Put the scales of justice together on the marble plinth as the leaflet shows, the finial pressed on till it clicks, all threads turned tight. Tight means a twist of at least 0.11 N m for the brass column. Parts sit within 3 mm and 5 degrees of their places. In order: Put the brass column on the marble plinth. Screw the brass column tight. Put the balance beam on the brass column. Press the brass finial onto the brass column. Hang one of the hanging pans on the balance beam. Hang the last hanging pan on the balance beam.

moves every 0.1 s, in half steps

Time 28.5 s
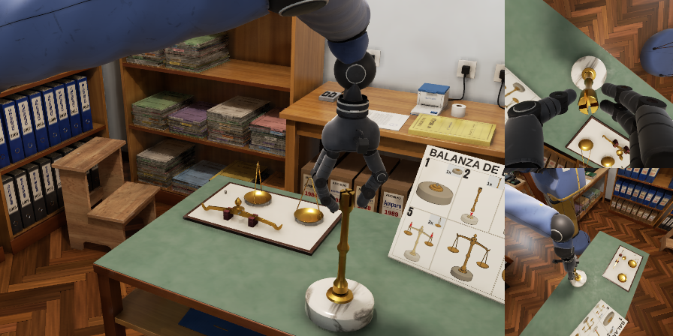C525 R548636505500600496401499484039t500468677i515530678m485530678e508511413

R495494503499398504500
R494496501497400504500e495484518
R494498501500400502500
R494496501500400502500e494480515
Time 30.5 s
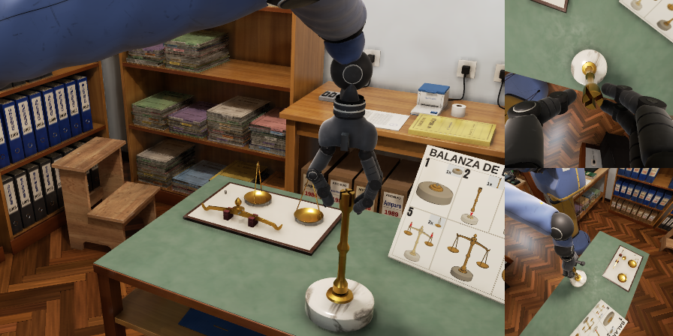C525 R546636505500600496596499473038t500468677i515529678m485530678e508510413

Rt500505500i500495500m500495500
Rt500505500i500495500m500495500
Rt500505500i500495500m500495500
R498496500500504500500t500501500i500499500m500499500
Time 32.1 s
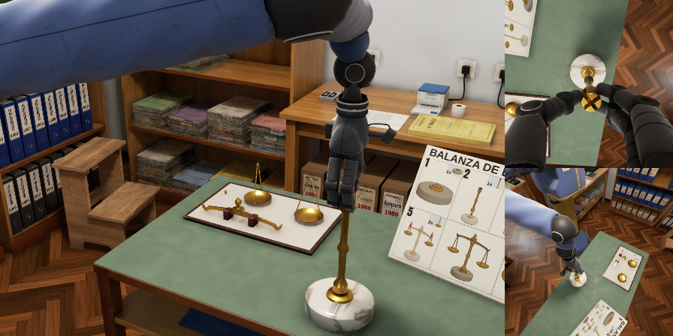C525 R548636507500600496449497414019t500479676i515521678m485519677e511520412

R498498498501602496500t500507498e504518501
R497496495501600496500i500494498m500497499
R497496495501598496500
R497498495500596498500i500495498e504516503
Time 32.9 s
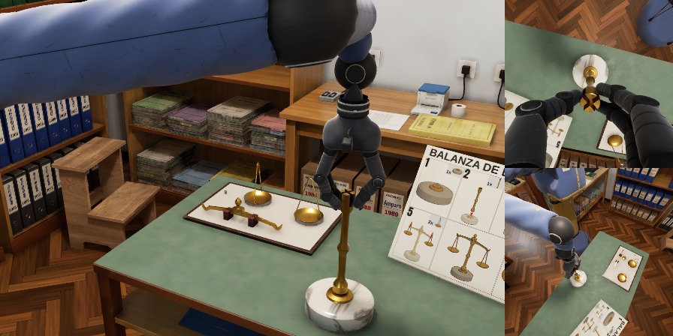C525 R548636506500600496409502541020t500478676i515520678m485519677e512526410

R493498495500598498500m500497499
R493498495500596498500e503516505
R492498497500596498500e502510502
R490496497501596496500e502508502
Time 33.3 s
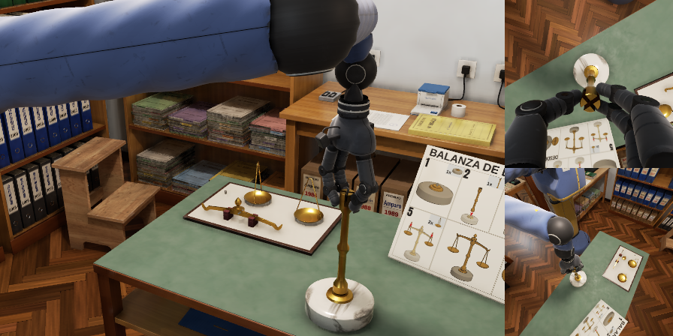C525 R548636506500600496458503591019t500478676i515520678m485520677e512528409

R490498497501598496500t500508497i500494498
R490498499500598498500m500496499
R492498499500596498500t500509497i500493498m500495499
R492498501500596498500e503510508
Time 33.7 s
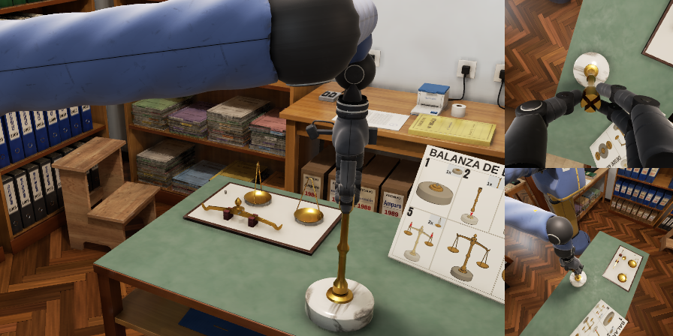C525 R548636505500600496528503596019t500479676i515521678m485520677e512531408

R492498501501596496500m500494498e501506504
R492498501501598496500t500508497e503510508
R492498501500598498500t500507497e503508510
R494498501500588498500e500492512
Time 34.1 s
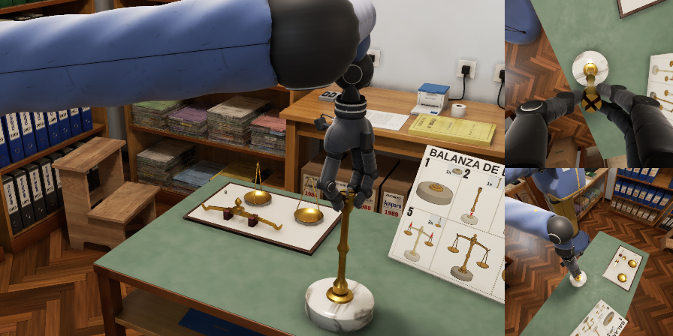C525 R547636505500600496584502554019t500479675i515521678m485521677e512532408

R494498501500572498500e496468514
R494496501500548498500t500507498e496466514
Rt500508497
R496496499500504500500i500491497m500493498
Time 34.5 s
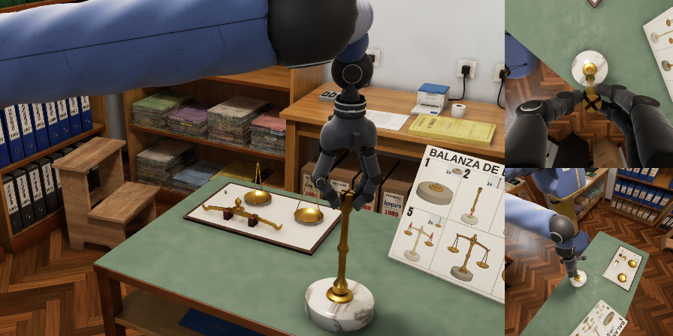C525 R547636506500600496598501520019t500479675i515521678m485521677e512526410

hold
Ri500492497
Rt500504499i500496499m500497499
R494496499500498500500t500499500i500501500m500501500
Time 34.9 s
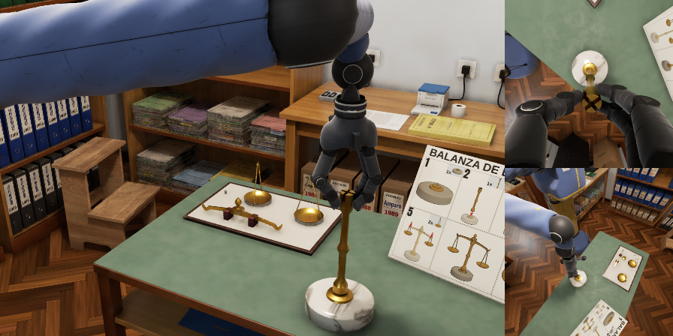C525 R547636506500600496598501520020t500479675i515522678m485521677e512526409

Rt500498500i500502500m500502500
R496498499500498500500t500497500i500502500m500503500
R496498499500484500500t500496500i500503500m500503500
R498498500500460502500t500493500i500507500m500506500
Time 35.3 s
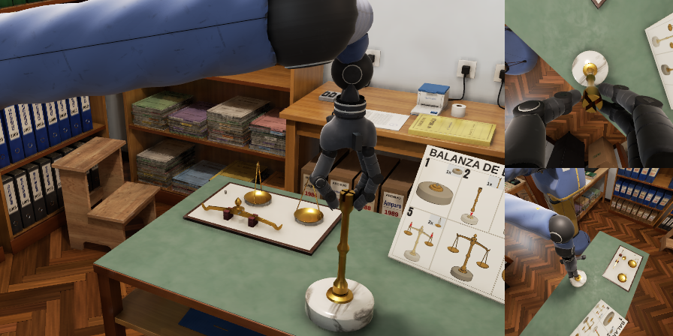C525 R547636506500600496596501529027t500475676i515525678m485525678e512526409

R498496498500434502500t500494501i500507500m500507500e499490508
R498496498500416502500t500495501i500504500m500505500
R496494499500406502500i500501500m500502500
R498496500500404502500e499490508
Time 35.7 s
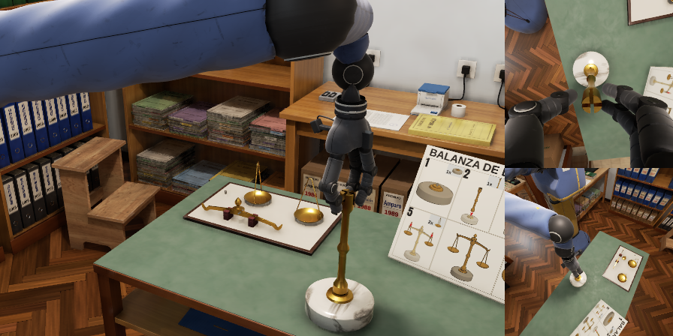C525 R547636505500600496561503579038t500469676i515530678m485530678e511524409

R498496500498402502500t500499500
R498496498497402504500
R500496498499402504500e499490510
R500496500500404502500
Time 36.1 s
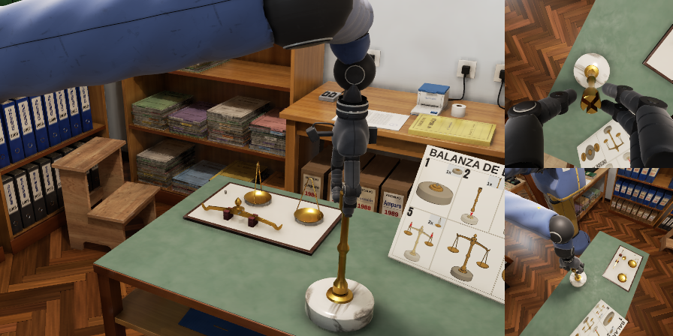C525 R548636505500600496494504600039t500469676i515530678m485530678e511521410

R498496500500404502500
R498496500498404502500e498486512
R500496502497404504500
R499494504499402504500
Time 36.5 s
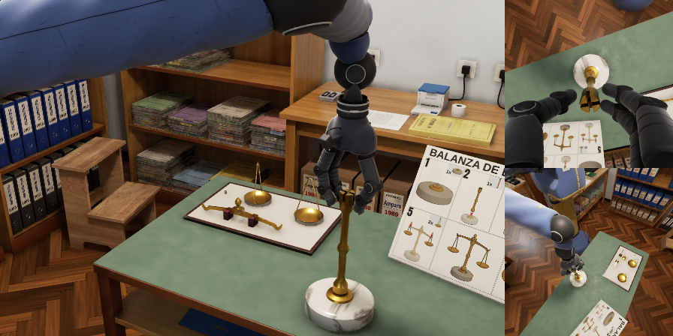C525 R548636506500600496430503571039t500469676i515530678m485530678e510517412

R498496502499402504500e498488512
R498496500500400502500
R496496501500398502500e496482514
R496498501500400502500
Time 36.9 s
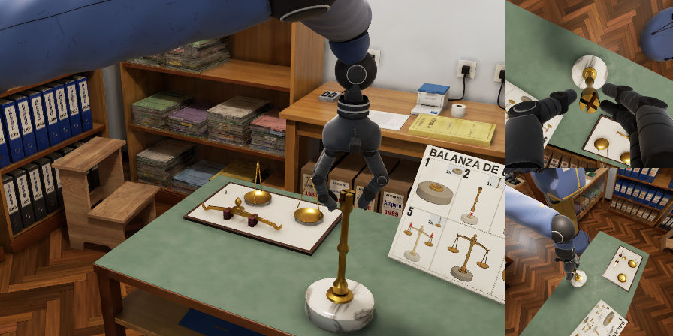C525 R548636506500600496400500506039t500469676i515530678m485530678e509513414

R495494503500400502500
R495496503497398504500e495482518
R496496501497398504500
R496496501500400502500e495480518
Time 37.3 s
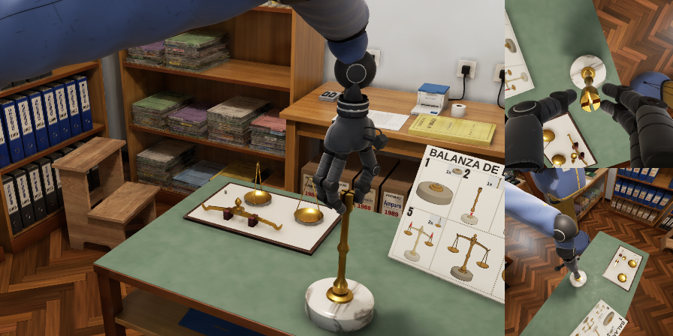C525 R548636506500600495423497436039t500469676i515530678m485530678e508509416

R494496501500400502500
R494496501499400504500
R494496501499402504500
R494496499500404502500
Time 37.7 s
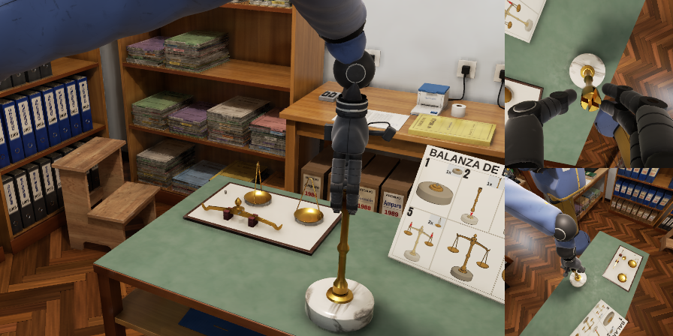C525 R547636507500600496485496401039t500469676i515530678m485530678e507505418

R494496499500404502500e499498506
R494496499499404504500e501504504
R494496499499404504500e503508505
R494496499500404502500e503508505
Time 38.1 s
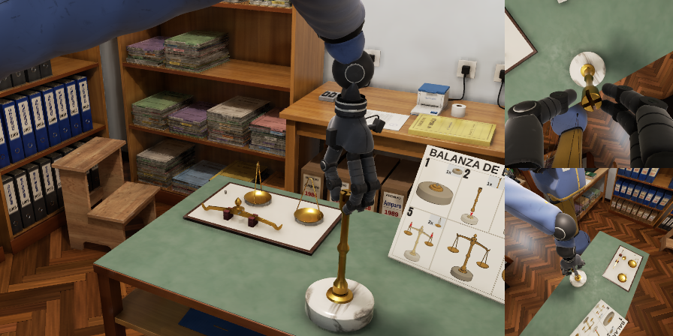C525 R547636507500600496553496415039t500469676i515530678m485530678e506503418

R494496497500402502500e502506502
R494496497499406504500e504512501
R496496499500420502500e511532492
R496498497500438502500e516548486
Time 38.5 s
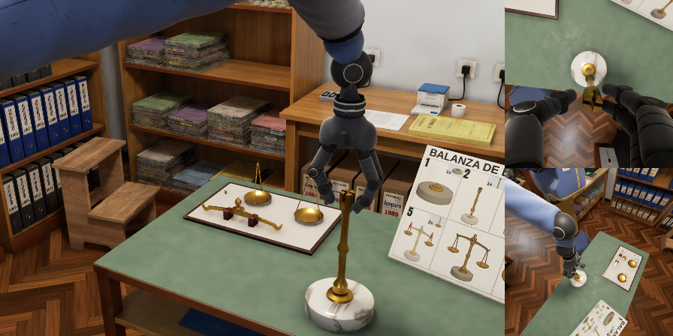C525 R547636507501600496593498463039t500469676i515530678m485530678e507506417

R496498497500466502500
hold
hold
R496496499
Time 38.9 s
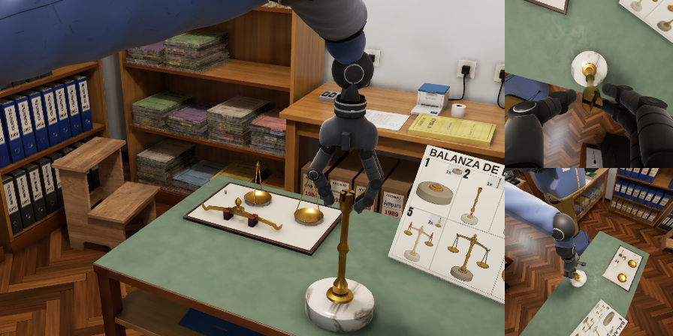C525 R547636506500600496596499472039t500469676i515530678m485530678e508509415

hold
hold
R499498496
hold
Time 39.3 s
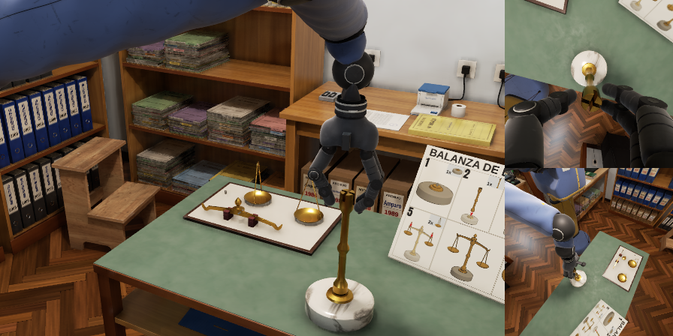C525 R547636506500600496596499472039t500469676i515530678m485530678e508509415

hold
hold
R496496501t500505500i500495500m500496500e506516503
Rm500490500e506520501
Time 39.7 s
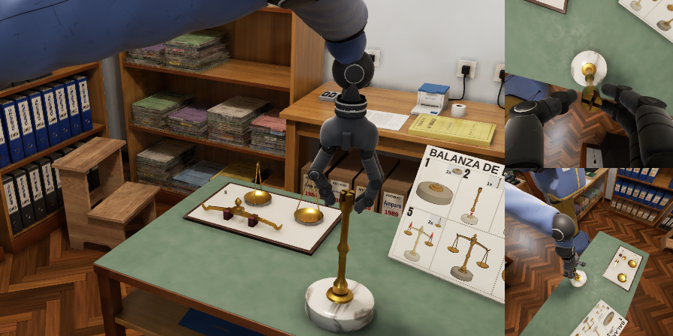C525 R547636506500600496596499472037t500470676i515529678m485530678e508510414

R498496500500502500500i500495500
Rt500505500i500495500m500496500
R496496501i500495500m500498500
R496496501500504498500t500503499i500498499m500498499e505514505
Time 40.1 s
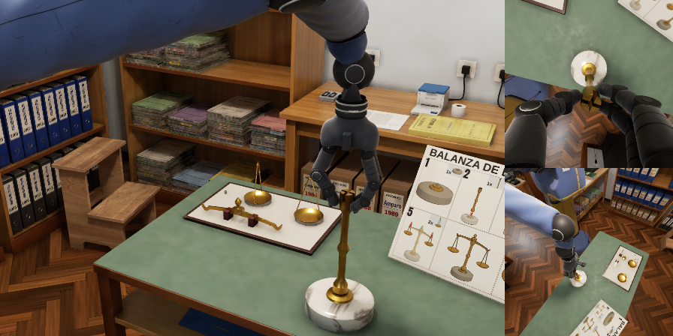C525 R547636506500600496596499471023t500477676i515523678m485522678e508511414

R496496501500524498500t500509497i500493498m500492498e508526499
R496496499500550498500t500511496i500491497m500490497
R498498500500576498500t500509497i500492498
R498498502501592496500t500509497i500492498
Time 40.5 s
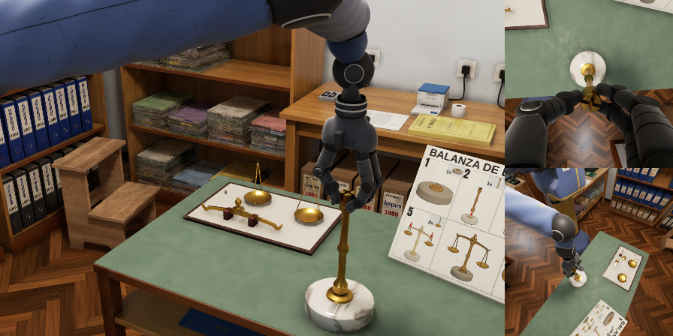C525 R547636506500600496576497435019t500479675i515521677m485519677e510515413

R498496502501600496500t500511496i500491497m500491497e505520505
R500496500501602496500t500510497i500492498m500491498
R500498500501600496500t500509497m500492498
R500498500501594496500i500494498m500493498e503510507
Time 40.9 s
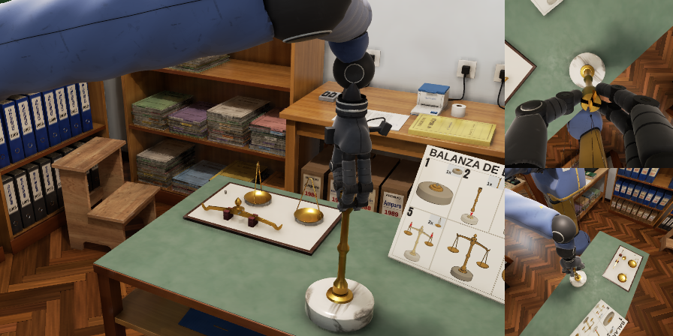C525 R548636507500600496512496401018t500478676i515520678m485519677e510519412

R498498500501592496500t500508497m500494498e501502506
R498498500501594496500t500507498i500496498m500495498
R500498498501598496500t500505499i500496499m500496499
R501498496501602496500e504518501
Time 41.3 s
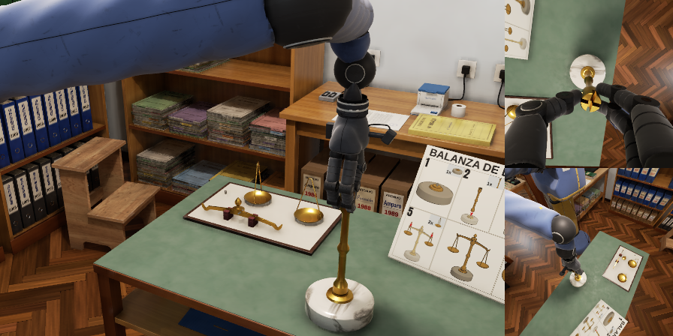C525 R548636507500600496445496416019t500478676i515521678m485519677e511521412

R499498496501602496500i500496499
R499498496501600496500t500505498i500497499
R499498496501598496500t500504498m500497499e504518501
R499498496501598496500i500498499
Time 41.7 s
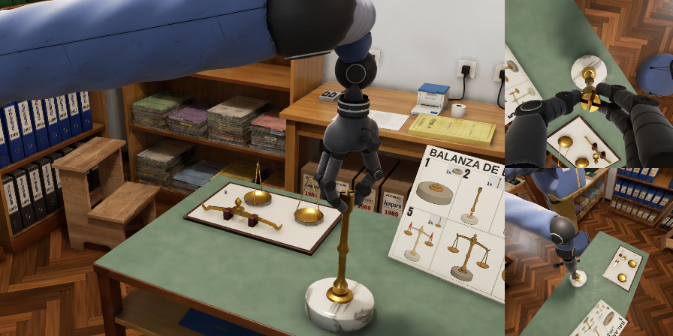C525 R548636506500600496403499474020t500478676i515521678m485519677e511524411

R497498495501598496500e502512498
R497498495501598496500t500506498i500496499m500496499
R497498495501596496500t500507498m500495499
R495498495501596496500t500508497i500495498m500494498e502514498
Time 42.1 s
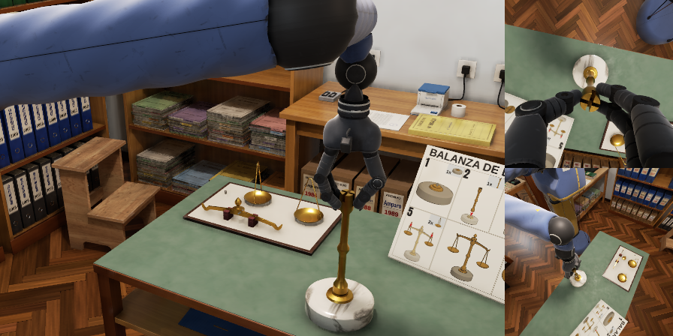C525 R548636506500600496410502544019t500478676i515521678m485519677e512527410

R495498495501598496500
R495498495501596496500t500507498m500494499
R495498495500596498500e502512500
R492498497500598498500t500508498
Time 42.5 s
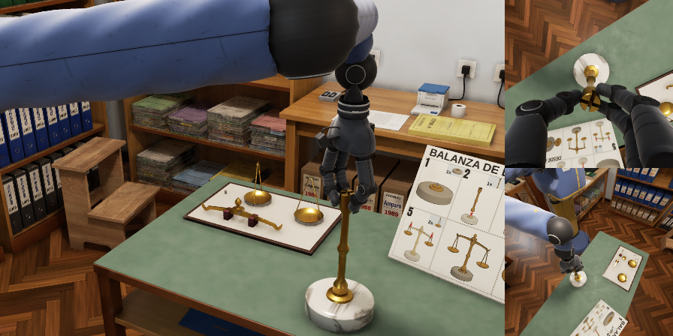C525 R548636505500600496461503592019t500478676i515521677m485519678e512529409

R492498497501598496500
R492498497501596496500t500506498e502512500
R492498499500596498500t500505498i500496499m500495498e503510508
R492498499500596498500t500503498i500497499e503512508
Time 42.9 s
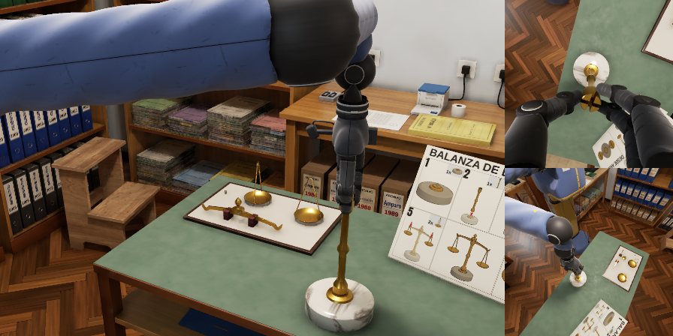C525 R548636505500600496523503597019t500479676i515521677m485520678e512531408

R494498501500596498500t500503499m500496499e503512508
R494498501501596496500
R494498501501596496500t500506498i500495499m500494498e501502506
R494498501500592498500t500507497e500492512
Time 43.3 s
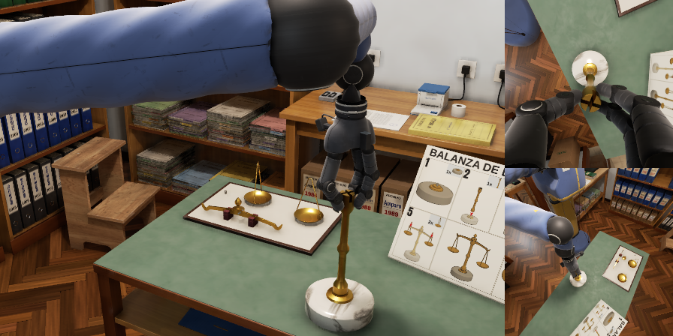C525 R547636506501600496585502552019t500478676i515521677m485519678e512532408

R494498501500578498500t500506498e498472516
R496498501500558498500e496466514
R496496499500530498500t500506498m500494498
hold
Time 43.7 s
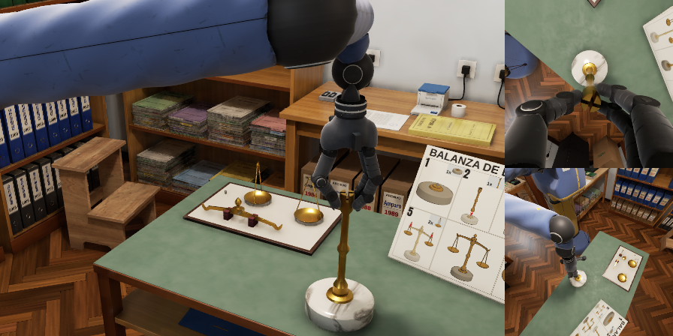C525 R547636506500600496598500520019t500479676i515521677m485519677e512526410

R496498499
hold
Rt500504499i500497499m500496499
R496496499500498500500t500501500i500499500m500499500
Rt500499500i500501500m500501500
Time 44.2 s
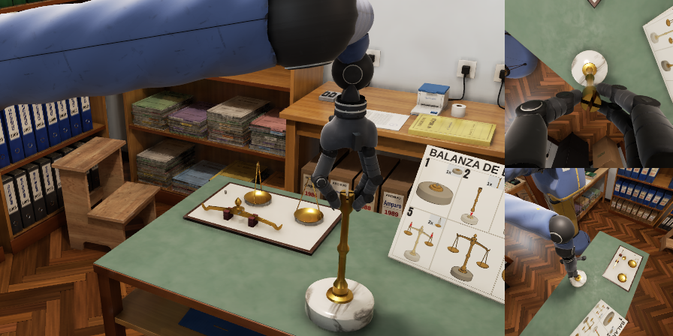C525 R547636506500600496598500521020t500478676i515521678m485520678e512526410

R496498499500498500500t500497500i500503500m500503500
R496498499500490500500t500496500i500504500m500504500
R496498499500466502500t500494500i500507500m500508500e499496504
R496496497500442502500t500494500i500507500m500508500
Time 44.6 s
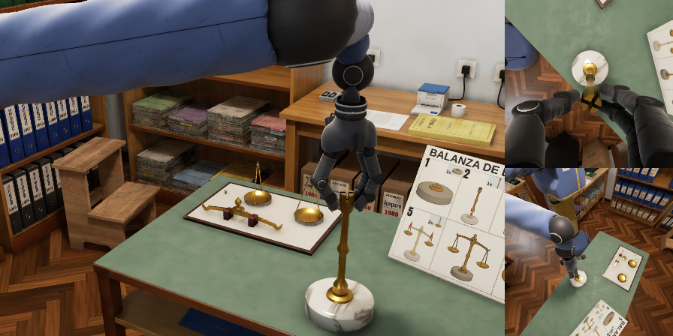C525 R547637506500600496593501537031t500473676i515527678m485526678e512526409

R498494500500420502500t500495500i500504500
R498496498500408502500e499490508
R498496498497404504500
R498494500497402504500
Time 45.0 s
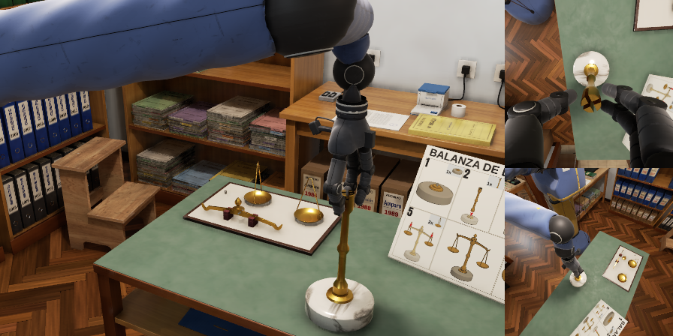C525 R547636505500600496550504586038t500469676i515530678m485530678e511523410

R498496500500402502500e499490508
R498498500500402502500
R498496500500404502500
R498496500499404504500e499488510
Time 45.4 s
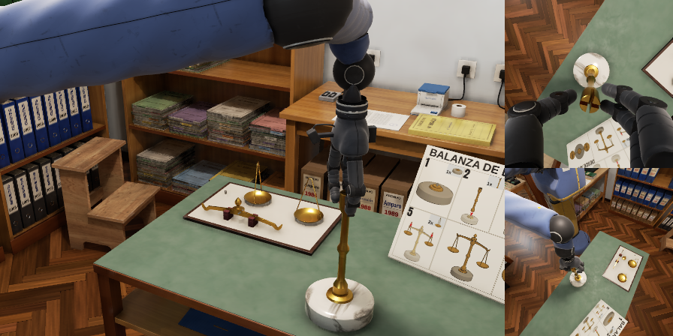C525 R548636505500600496481504598038t500469676i515530678m485530678e511521411

R500496500497402504500
R500496502498402502500
R498496502500404502500e498488512
R496496501499404504500
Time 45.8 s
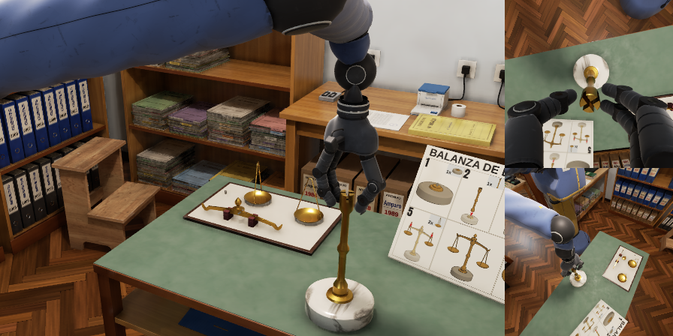C525 R548636506500600496421503561038t500469676i515530678m485530678e510517412

R496496499499402504500
R498496502500402502500e498486514
R498496502500400502500
R496494501500398502500e495480518
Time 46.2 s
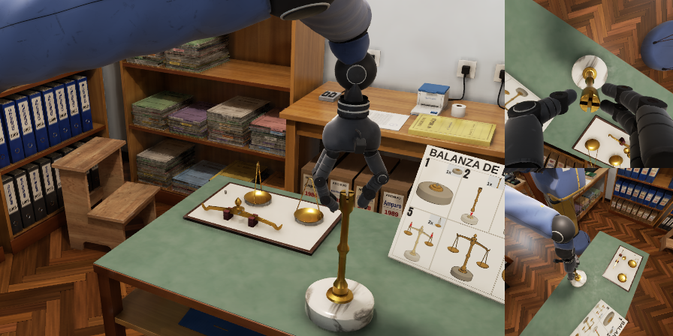C525 R548636506500600496400500493038t500469676i515530678m485530678e509513414

R496496501499398504500
R496496501499398504500
R496496501500398502500e496482516
R496496501500400502500
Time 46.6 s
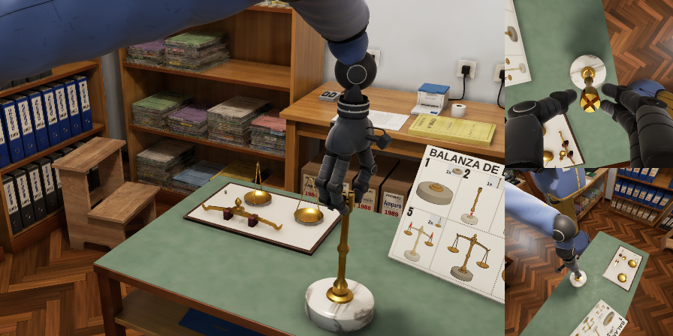C525 R548636506500600496432497427038t500469676i515530678m485530678e508508416

R494496501500414502500e503510505
R494496499500432502500e512540490
R496498497500460500500e511538492
R498498498500484500500
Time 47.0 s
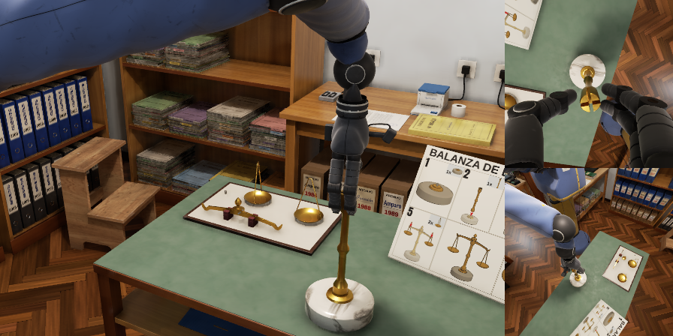C525 R548636506500600496468496405039t500469676i515530678m485530678e509512415

R496496501
hold
hold
hold
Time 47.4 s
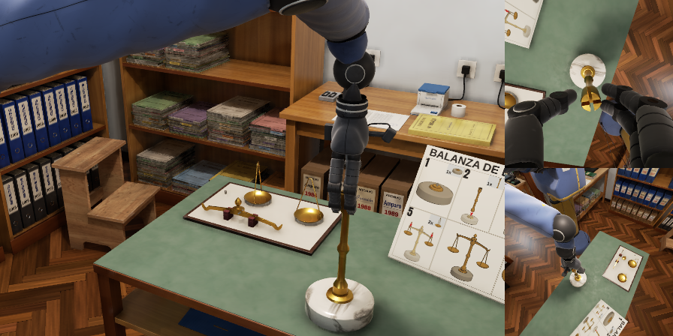C525 R548636507500600496468496405039t500469676i515530678m485530678e509512415

R498496498500502500500t500507500i500493500m500493500e506516503
Rt500511500i500489500m500489500e506520501
R498498500500502500500t500511500i500489500m500489500
Rt500501500i500499500m500499500
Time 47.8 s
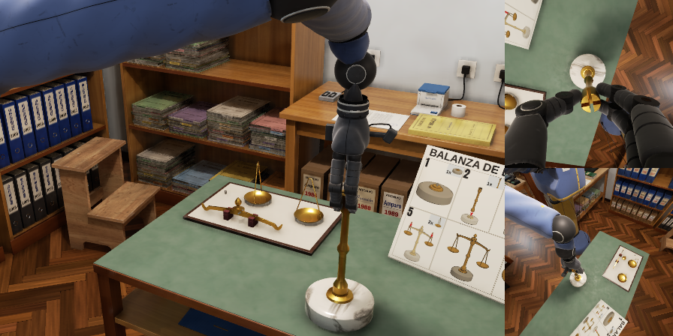C525 R548636507500600496467496406021t500477677i515521678m485521678e509514414

Rt500504498i500498499m500498499
Rt500511494i500492496m500492496
Rt500516493i500488495m500488495
R496496499500504500500
R496494497500526498500t500516494i500487496m500488496e506524499
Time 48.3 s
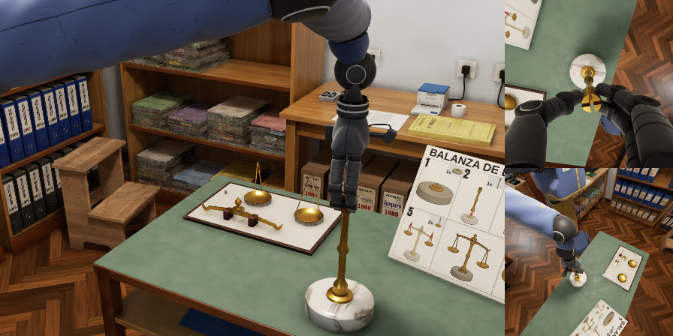C525 R548637507500600496466496406018t500479675i515520677m485520677e509514414

R496494497500550498500
R496494497500574498500
R498494498501592496500i500488496
R496496497501596496500e504514501
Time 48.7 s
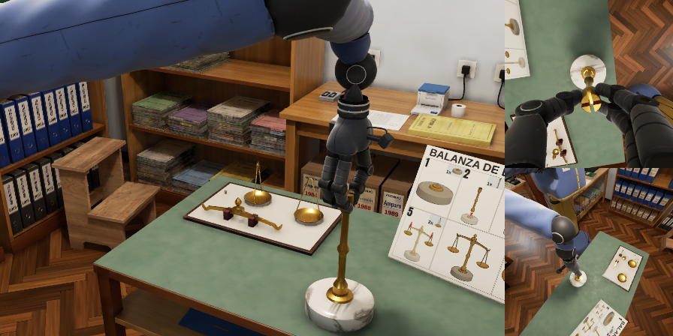C525 R548637507500600496431497427018t500479675i515519677m485519677e510519412

R496496497501592496500e501502504
R496494497501592496500
R497494495501596496500e504514503
R497496495501598496500
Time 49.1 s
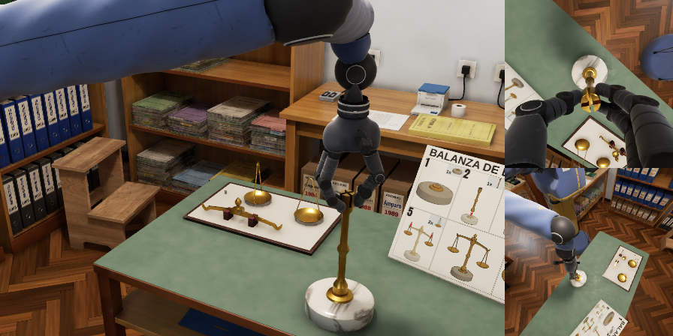C525 R548636506500600496400500497018t500479675i515519677m485519676e511520412

R497496495501598496500
R495494495501598496500e504518501
R495496495501598496500
R494496497501596496500e502514498
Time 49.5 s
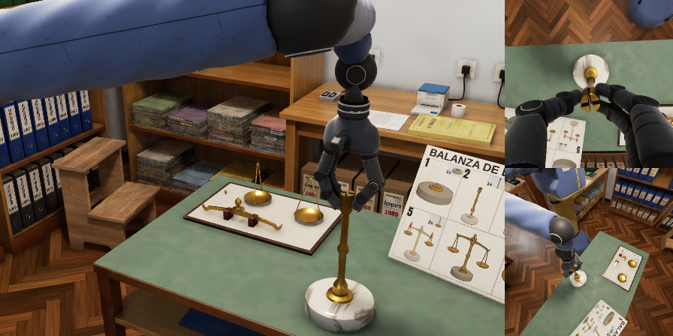C525 R548637506500600496423503564018t500479676i515519677m485519676e511524410

R494496497501596496500
R494496497501596496500
R494496497501596496500e503512505
R492496497501596496500
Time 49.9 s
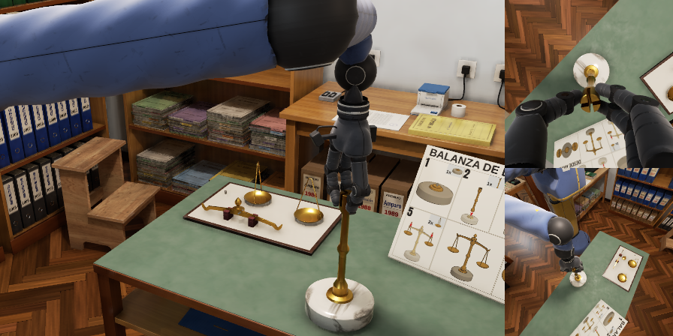C525 R548637505500600496483504598018t500479676i515519677m485519676e512526409

R492496499501596496500
R494496499501598496500e503514507
R494496499498596498500
R494496499498588498500e500494512
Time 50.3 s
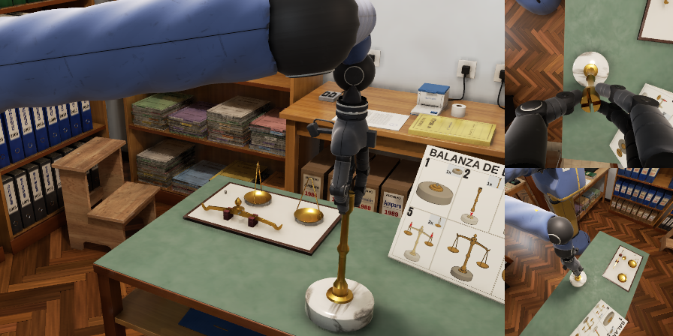C525 R547637505500600496551503586018t500479676i515519677m485519677e512529409

R494496499500574498500e496474512
R494496499500548498500
R496496497500522498500
R496496497
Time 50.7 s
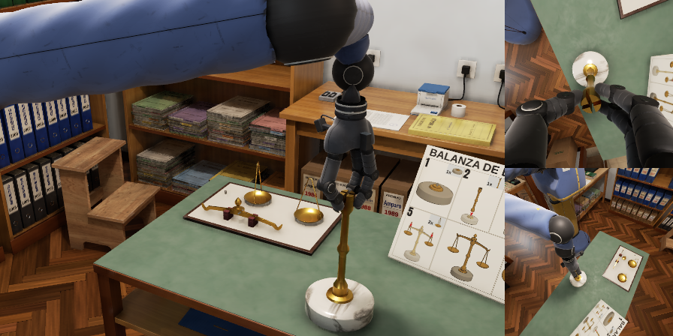C525 R547637506500600496579502561017t500480675i515518677m485520677e511525409

R496496497498500500500
hold
hold
R496496497500506500500
